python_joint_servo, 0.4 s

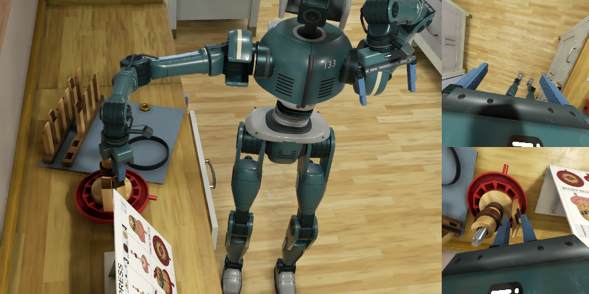R joints 85 74 -71 76 -95 103 -120, 448 -534 1137, 1 0 -100, 85 53 1, 24. L joints 153 3 -129 53 -45 111 -139, 459 126 1473, 18 30 -94, 20 -94 -26, 110. Torso joints 502. Base. Camera 1539 -312 2239, -74 4 -67, -1 100 7
right.servo_j([1.487, 1.291, -1.239, 1.331, -1.655, 1.801, -2.102])
right.gripper.move(0.024)
left.servo_j([2.675, 0.056, -2.250, 0.928, -0.793, 1.939, -2.422])
left.gripper.move(0.110)
torso.move(0.502)
base.move(0.000, 0.000, 0.000)

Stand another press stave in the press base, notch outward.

right.servo_j([1.570, 1.282, -1.200, 1.160, -1.725, 1.899, -1.977])
left.servo_j([2.676, 0.054, -2.250, 0.927, -0.792, 1.940, -2.421])
